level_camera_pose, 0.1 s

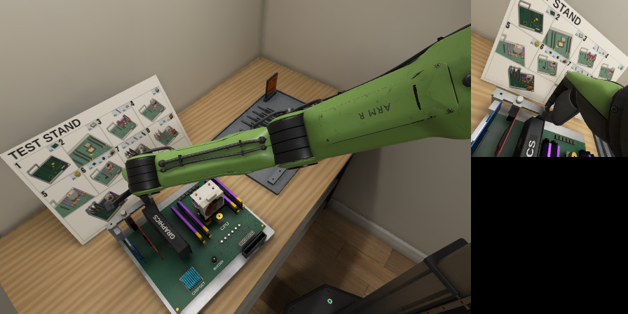R -245 616 370, -1 100 -2, -59 1 81, 4, tips 15 31 124, 16 55 126, 7 45 62, -10 43 56. Base. Camera 730, 0 78 63, 100 0 0
R439654342499600498441501581004t500500500i500500500m500500500r500500500 B500500500

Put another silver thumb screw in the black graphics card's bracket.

R439654342499600499438500579000t501506498i501494498
